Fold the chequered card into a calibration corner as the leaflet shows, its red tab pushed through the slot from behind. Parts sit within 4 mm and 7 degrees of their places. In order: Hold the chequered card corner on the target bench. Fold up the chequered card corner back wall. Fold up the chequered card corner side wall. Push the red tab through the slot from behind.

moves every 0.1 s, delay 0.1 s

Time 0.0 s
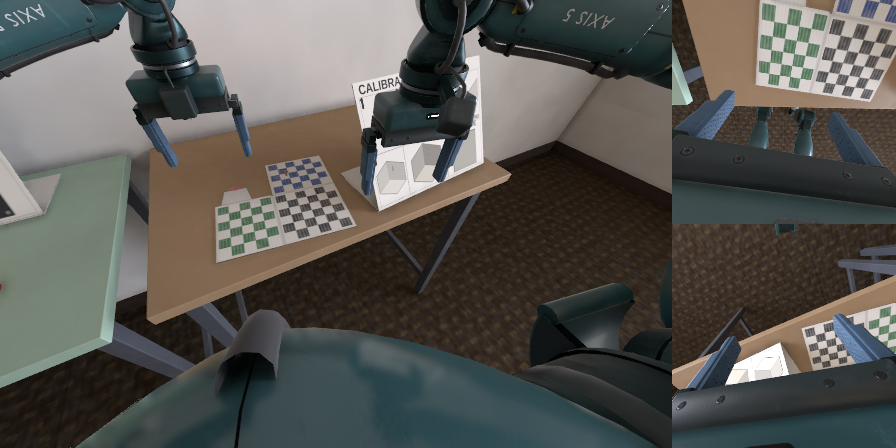C548 R524560323500600500404500473110e598517310 L444558339500600501596500527110e400518280

hold
R500498500 L500498500
R500492500e500492500 L500492500e500492500
R500484500e500483500 L500484500e500483500
R500477500e500478500 L500477500e500478500
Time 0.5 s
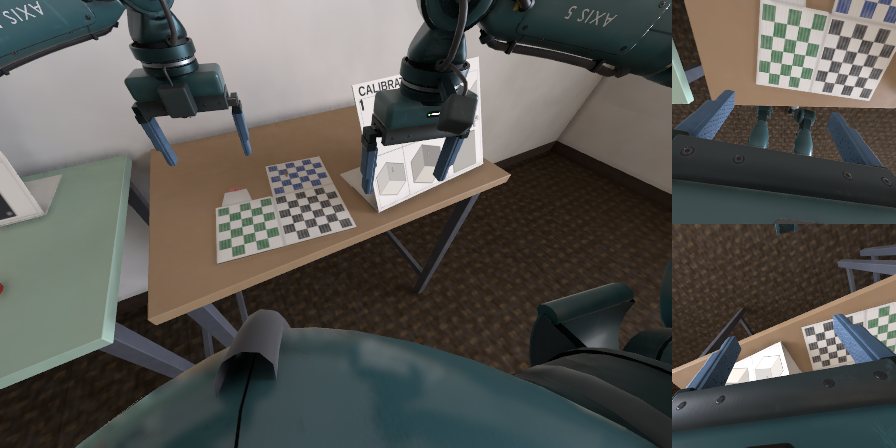C548 R524560323500600500404500473110e598517310 L444557339500600501596500527110e400518280

R500473500e499476500 L500473500e501476500
R500474500e499477500 L500474500e501476500
R500477500e500478500 L500477500e500478500
R500479500e500478500 L500479500e500479500
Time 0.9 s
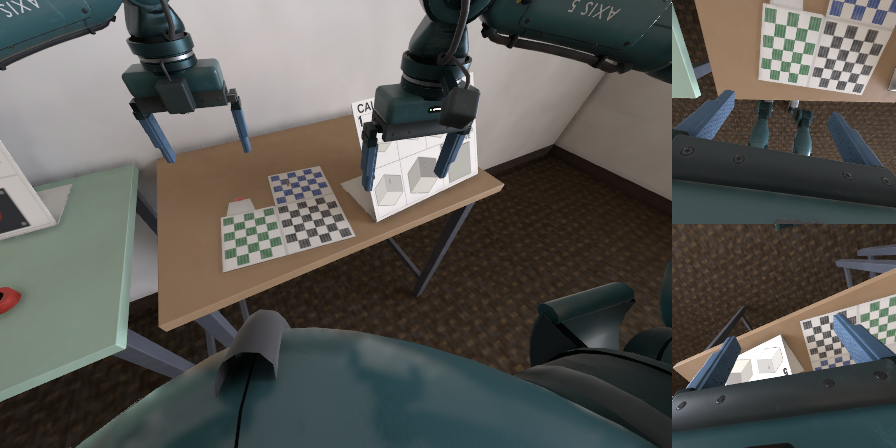C548 R524558323500600500404500473110e597516310 L444556339500600501596500527110e401517280

R500479500e500479500 L500479500e500479500
R500480500e500480500 L500480500e500479500
R500480500e500480500 L500480500e500479500
R500482500e500480500 L500482500e499481500
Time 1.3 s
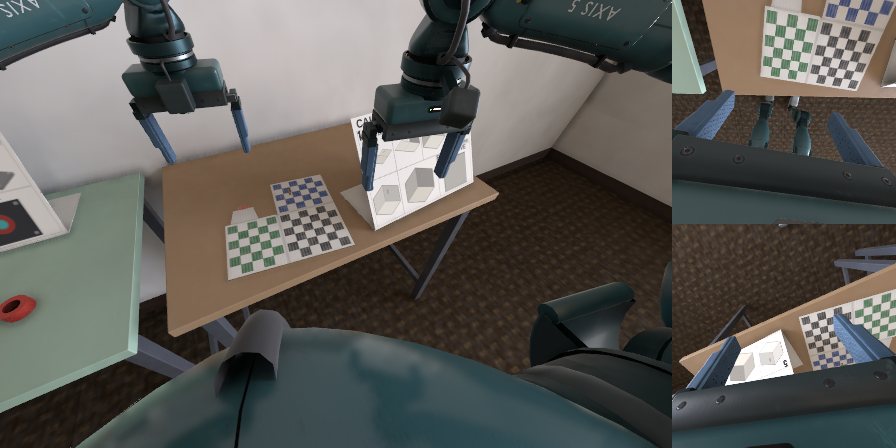C548 R524558323500600500404500473110e597516310 L444556339500600501596500527110e401517280

R500486500e501482500 L500486500e498483500
hold
L500499500
hold
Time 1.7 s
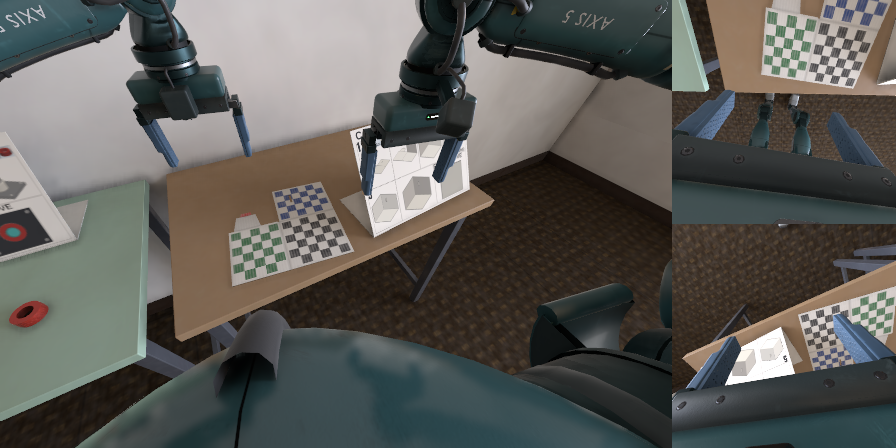C548 R524560323500600500404500473110e598517311 L444558339500600501596500527110e400518280

hold
hold
hold
B501498503
B504494507
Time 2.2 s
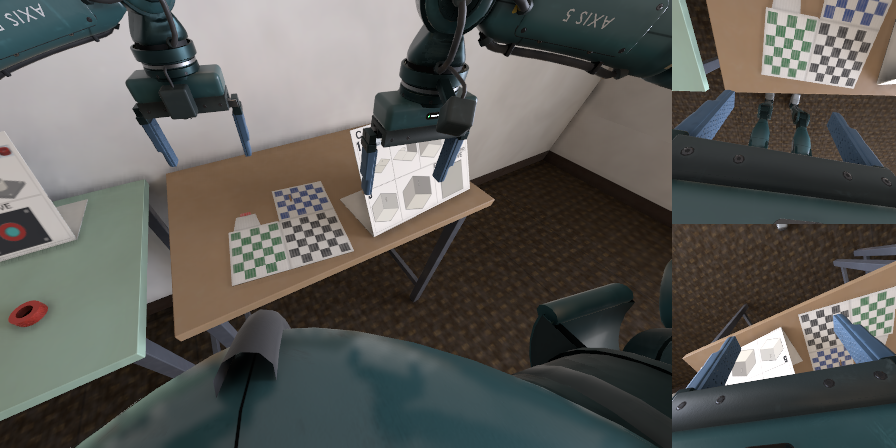C548 R524560323500600500404500473110e598517311 L444558339500600501596500527110e400518280

B507489513
B509485519
B512481524
B515477529
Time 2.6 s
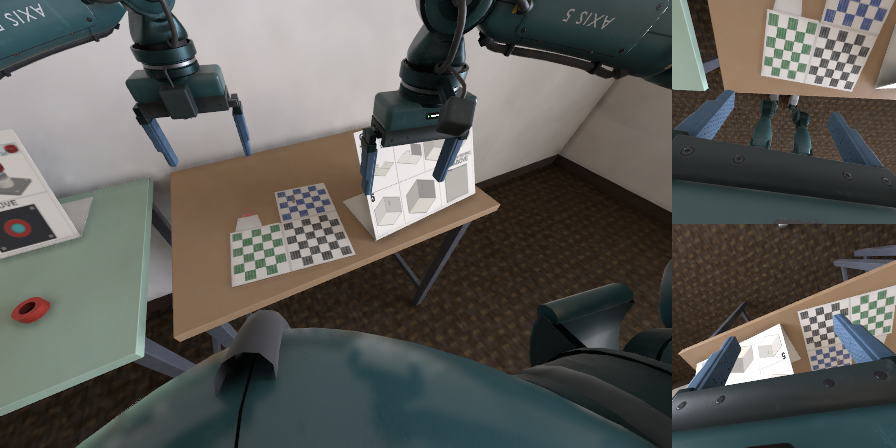C548 R524560323500600500404500473110e598517312 L444558339500600501596500527110e401518280

B517474533
B518471537
B520469540
B522467543
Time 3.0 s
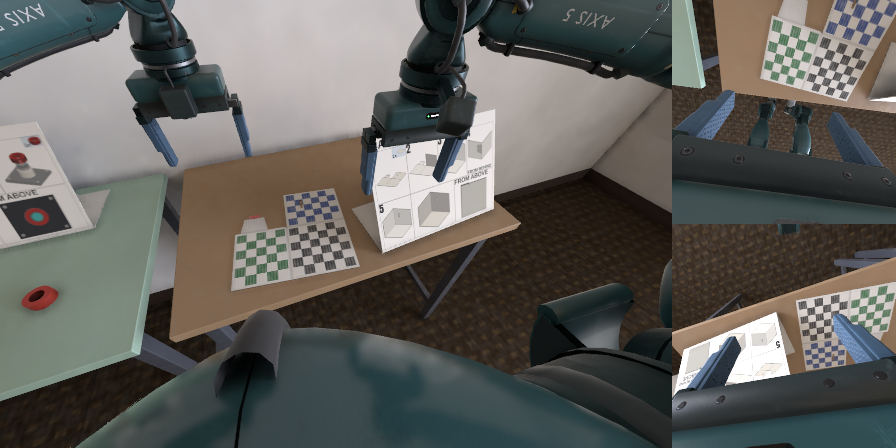C548 R524560323500600500404500473110e598517313 L444558339500600501596500527110e401518280

B524465545
B525463547
B525462548
B525462548
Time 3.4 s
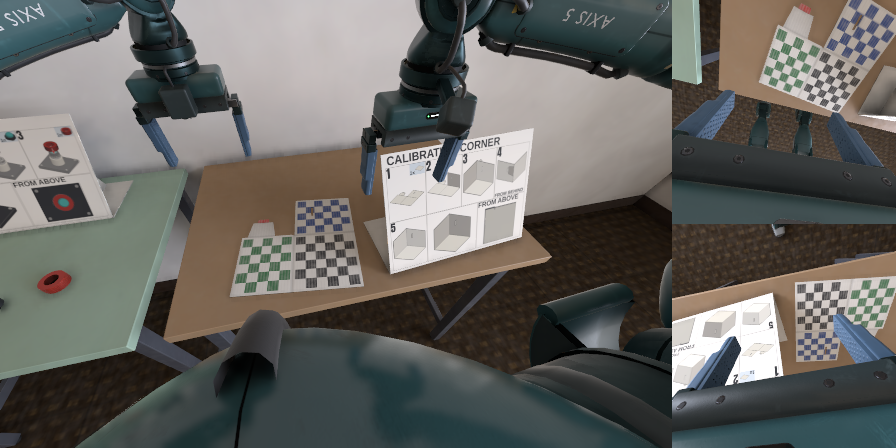C548 R524560323500600500404500473110e598517314 L444558339500600501596500527110e401518280

B525462548
B525463548
B524464546
B522466544
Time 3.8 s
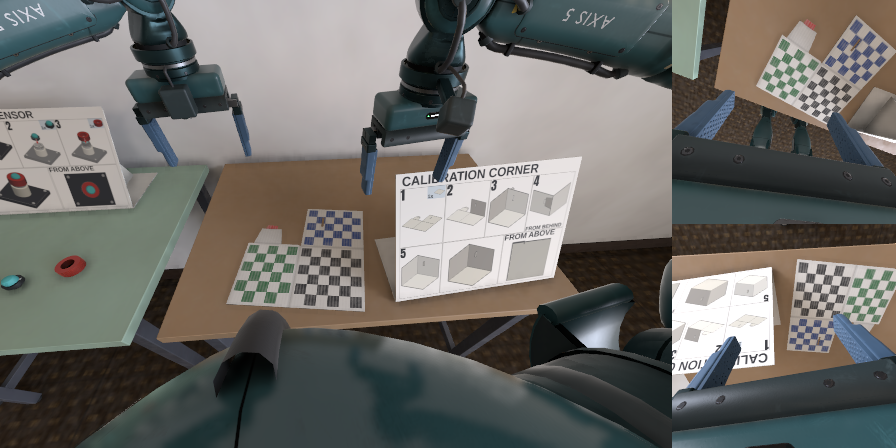C548 R524560323500600500404500473110e598517314 L444558339500600501596500527110e401518280

B521468541
B519471537
B518473534
B515477530
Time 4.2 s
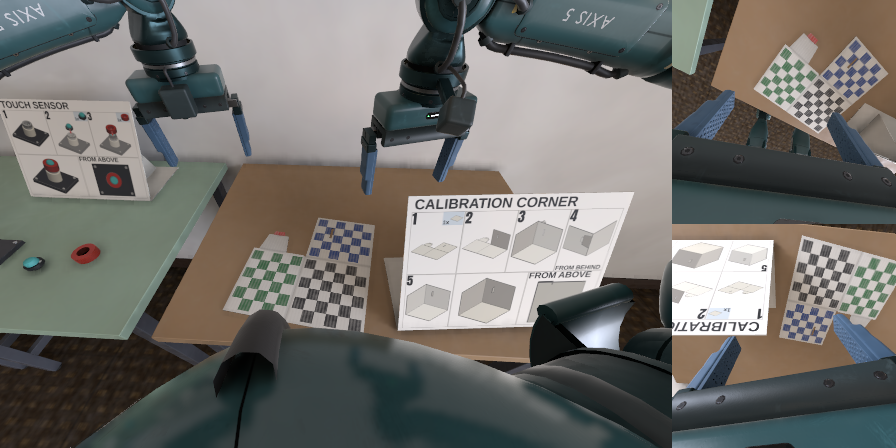C548 R524560323500600500404500473110e598517313 L444558339500600501596500527110e401518280

B513480525
B510484520
B507488515
B504493509
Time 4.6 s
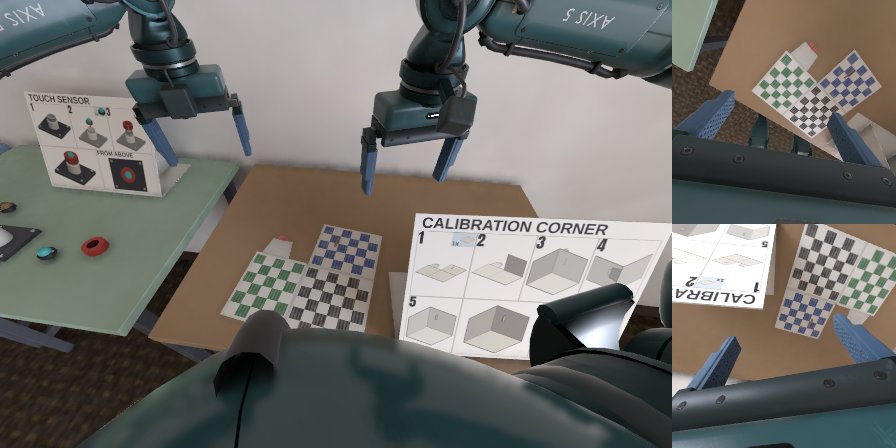C548 R524560323500600500404500473110e598517311 L444558339500600501596500527110e400518280

B502497504
hold
hold
hold
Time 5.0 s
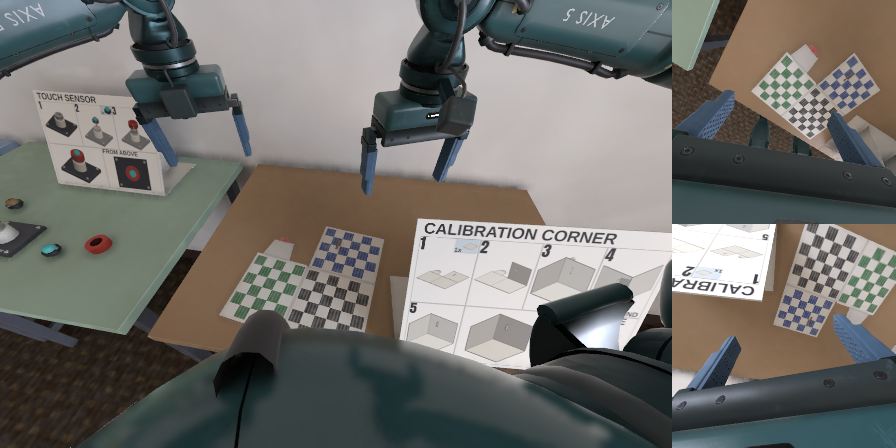C548 R524560323500600500404500473110e598517310 L444558339500600501596500527110e400518280

R500503503500505500460 L504505496500501500460
R500506506500510500460 L508511492500503500500
R500511511500518499460 L513520487500505500500
R500516515500525499460 L518528481500506500500
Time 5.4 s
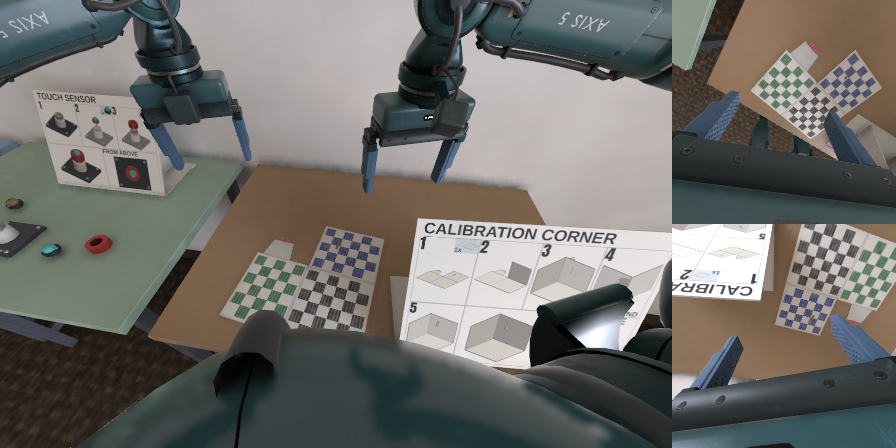C548 R524562325500600500402500483095e597518311 L447561337500600501597500524092e399520280

R499522520500533499460 L524536475500508500500
R499527523500538499500e493505506 L528542471499510500500
R499532525500541499500e492506507 L530544469499511500500
R499536526499543499500e492510508 L531545468500511499500
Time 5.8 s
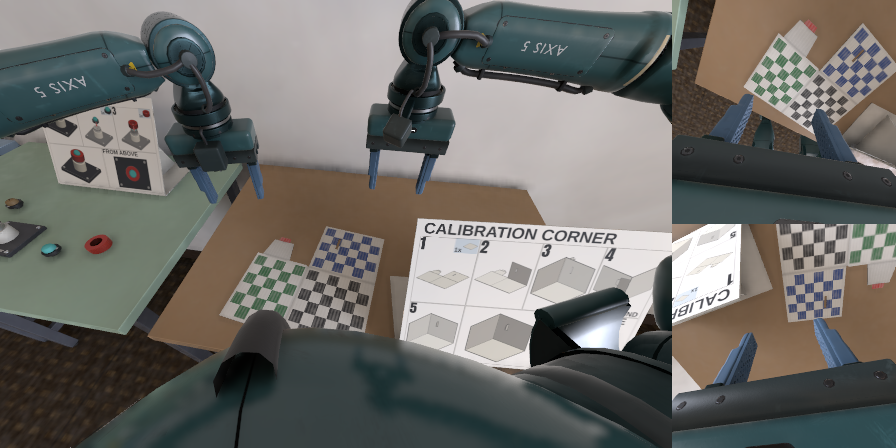C548 R523572334502600499405502532059e595520314 L457577326499600500599500512070e399527281

R499541525499542499500e490513509 L531544469500511499500
R499545525499542499500 L531545469499511500500
R499550525499542499500 L531544469499511500500
R499552524499541499500 L530544469500511499500
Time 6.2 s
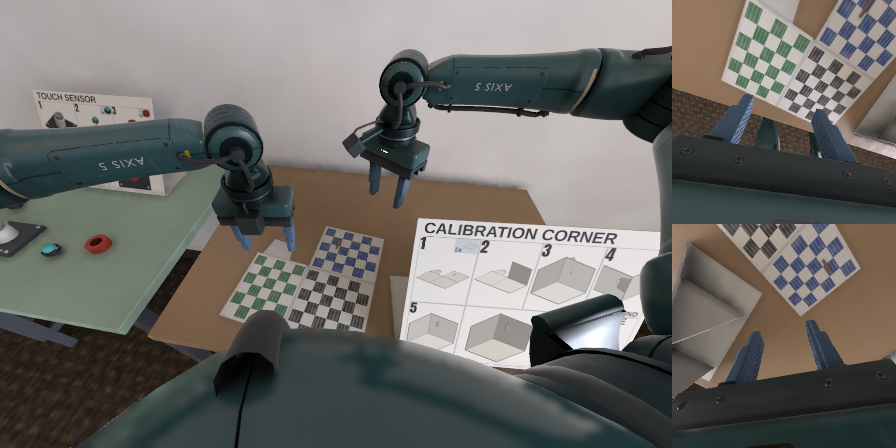C548 R522589344502600495442505581051e590527318 L471596314499600500600501496070e403536285

R499553523499538499500 L530544469500511499500
R499552522500536500500 L530544469500510500500
R499547518500531500500 L527538473500509500500
R499538515500525500500 L522531478500508499500
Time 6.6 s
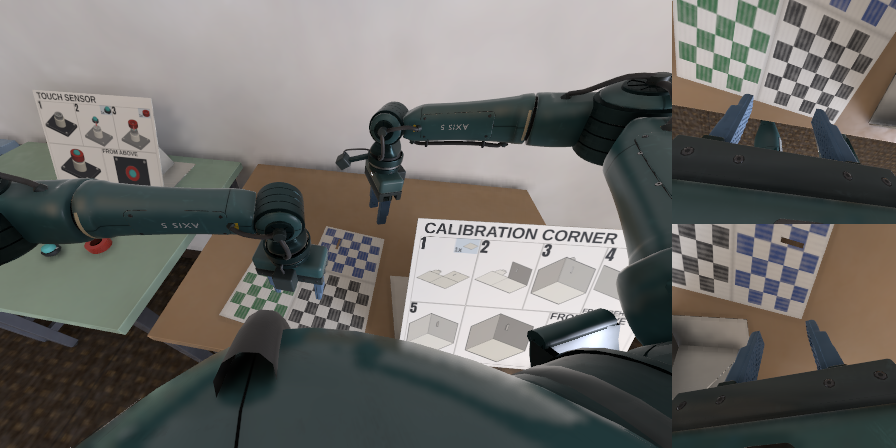C548 R521612353500600493493507599051e584537321 L483615301499600500598501480070e412547289

R499527511500518500500 L515522484500506499500
R499518507500512500500 L510515489500504500500
R500508503 L505508494
hold
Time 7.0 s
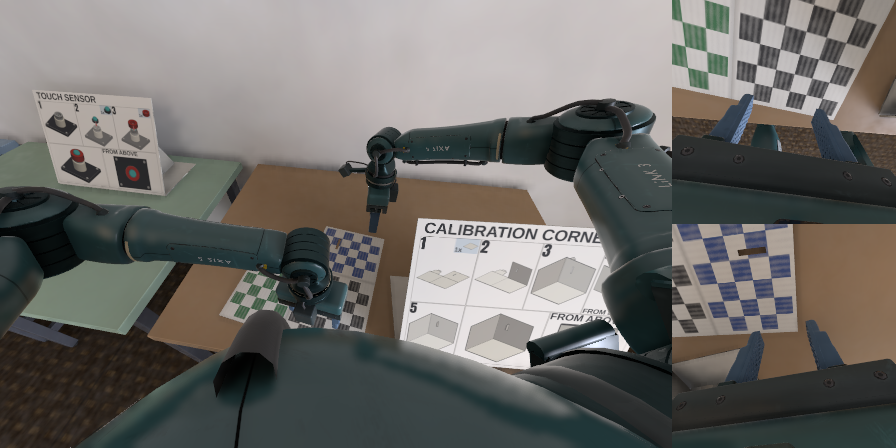C548 R521622357499600492517508598051e581541322 L489623295500600500596500473070e417551290

R500500500501500500500
hold
hold
R496518499e493505502 L500505501
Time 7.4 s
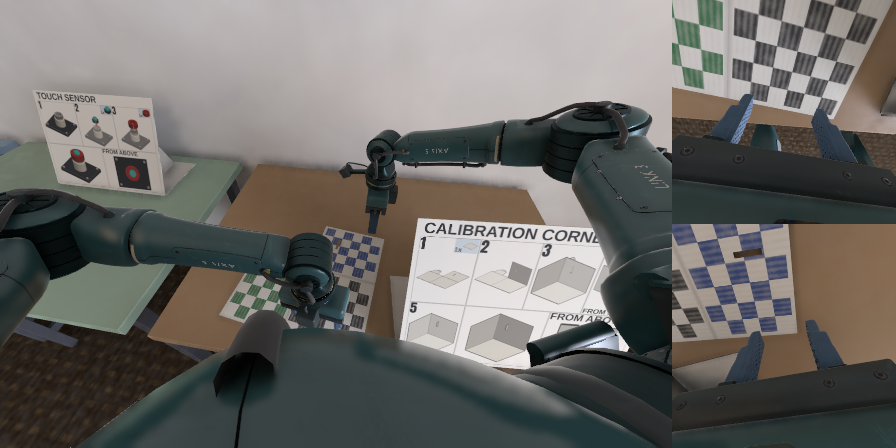C548 R521622358499600493517508598051e581541322 L489624295500600500596500473070e417551290

R493536498 L500512502
R494539498 L499522503
R498529499 L499528504
R500518500 L499527503
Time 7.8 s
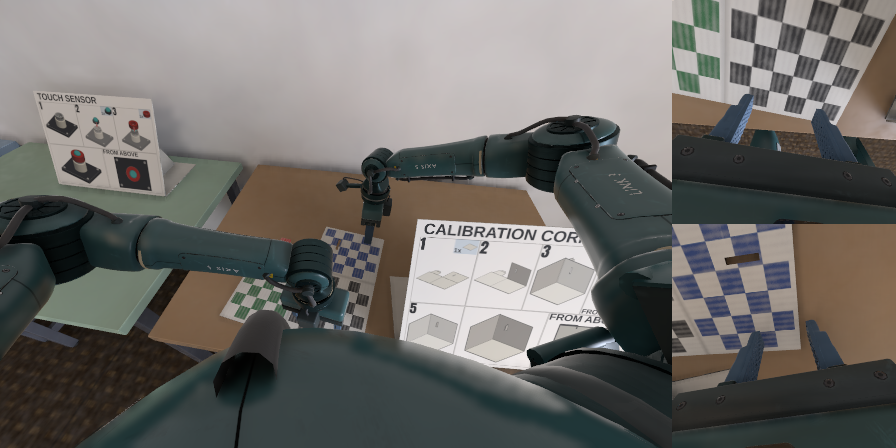C548 R519635357499600492517508598051e577548323 L489631296499600500596501473070e418556289

R499512499 L500522502
R499506497 L500516501
R499502495 L500511501
R498501493 L500506500
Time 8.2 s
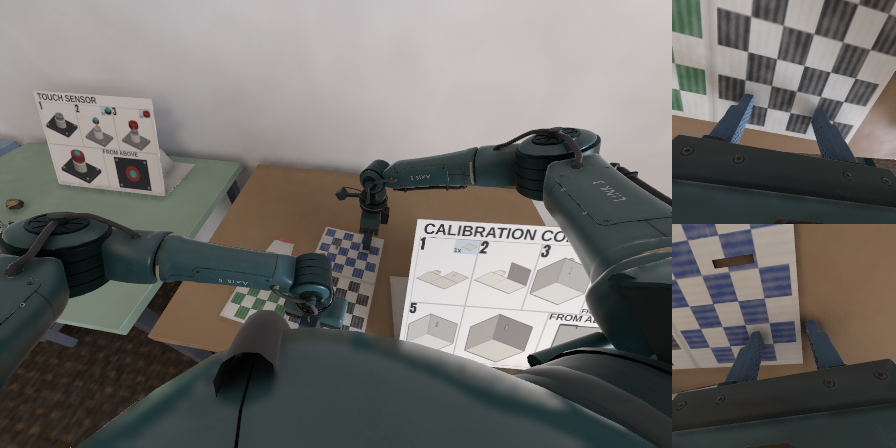C548 R519640356499600493517507598051e576550323 L489639297499600500596501473070e419559289

R497501493 L500506500
R498500495
R498499496499500501500
R498497496499500505500
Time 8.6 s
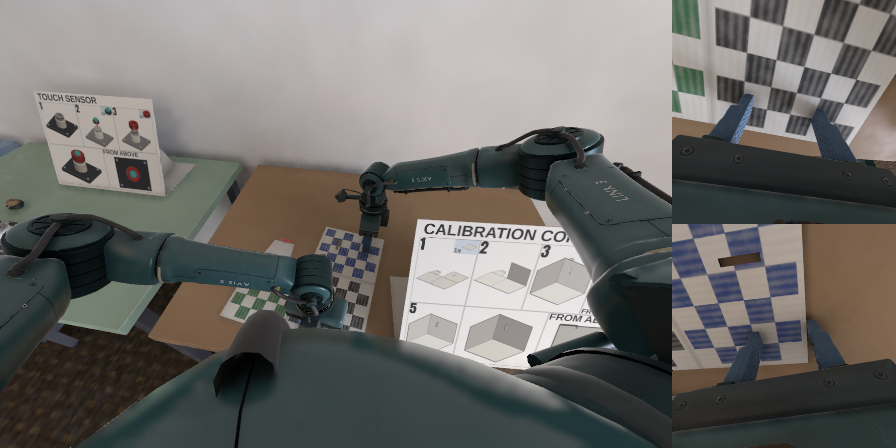C548 R518640355499600494518506598053e577549323 L489639297499600500596501473070e419560289

R498495496500500510500
R498495496501500513500
R498495496502500515500
R498494496502500516500
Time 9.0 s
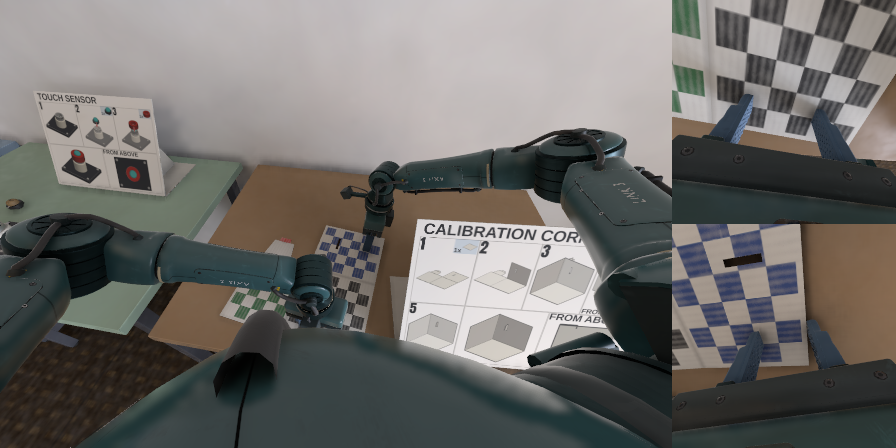C548 R518638355485599496518507598052e586550319 L489639297499600500596501473070e419559289

R498492496501500515500
R497488495500500510500
R497484494
R496480492
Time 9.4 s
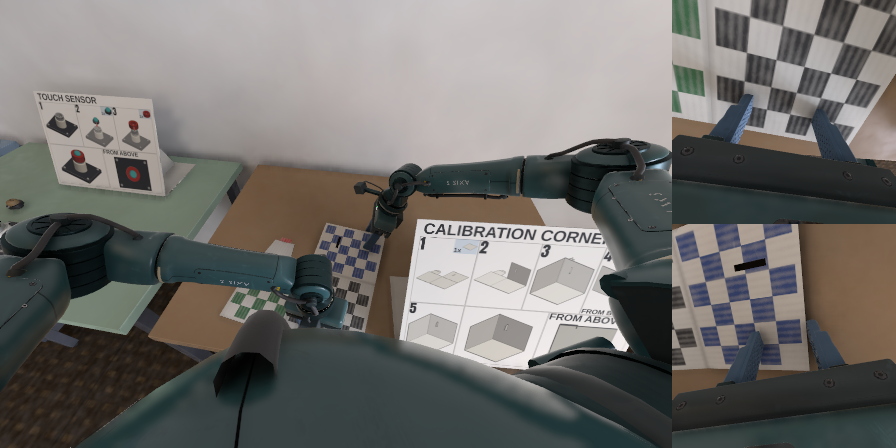C548 R518634354468595499518507598052e593549316 L489639297499600500596501472070e419559289

R496477490
R493473487496503501500
R491470484492507502500e506486498
R489468480490507500500e501485501
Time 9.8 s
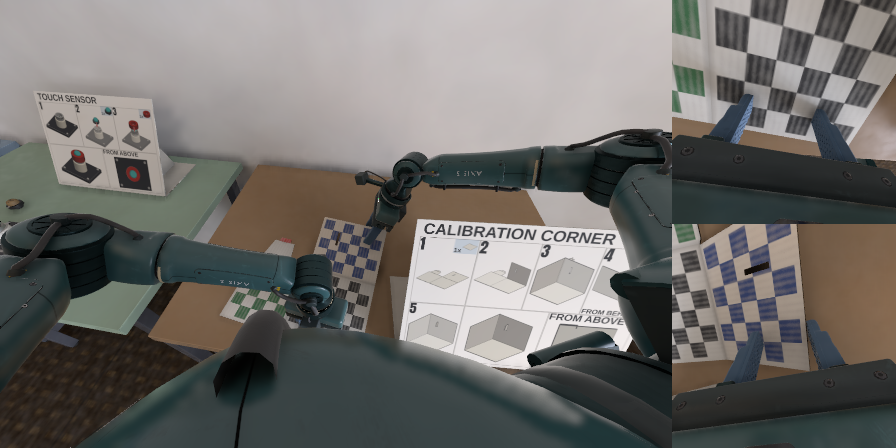C548 R517623351468595498522509597052e596544315 L489639297499600500596501472070e419560289

R488469476490505497500e499484502
R488475472495502493500
R489482470499499489500
R489488468502497486500
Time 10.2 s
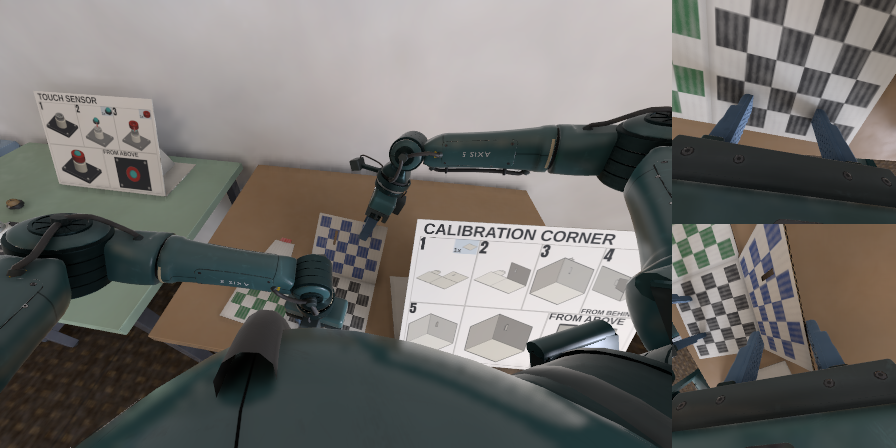C548 R513611341474596492529515594051e594538316 L489639297499600500596501472070e419560289

R490493469504497486500
R492496473504498487500
R494497477503498489500
R495499483502499492500
